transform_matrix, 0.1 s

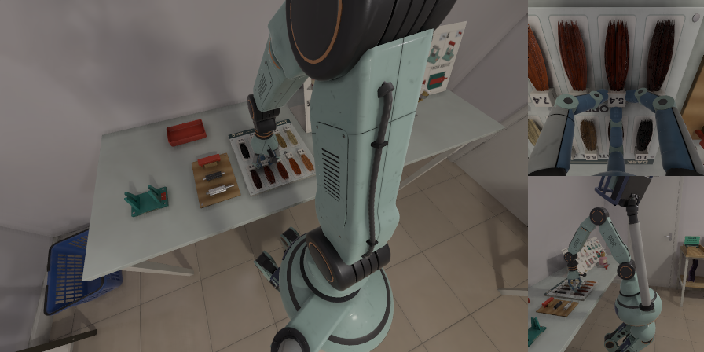R 333 -105 32, -3 1 -100, 77 63 -2, 21, tips 0 -20 146, 17 13 146, -11 7 143. Base. Camera 27 165 598, 39 -34 -86, -66 -75 0
matrix: -0.633 0.774 -0.030 0.333 0.774 0.633 0.008 -0.105 0.025 -0.018 -1.000 0.032; gripper: 0.021; thumb: 0.000 -0.020 0.146; index: 0.017 0.013 0.146; middle: -0.011 0.007 0.143
base: 0.000 0.000 0.000

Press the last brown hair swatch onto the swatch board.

matrix: -0.631 0.775 -0.029 0.333 0.775 0.631 0.008 -0.105 0.024 -0.017 -1.000 0.042; gripper: 0.024; thumb: 0.000 -0.023 0.146; index: 0.019 0.014 0.146; middle: -0.014 0.009 0.143
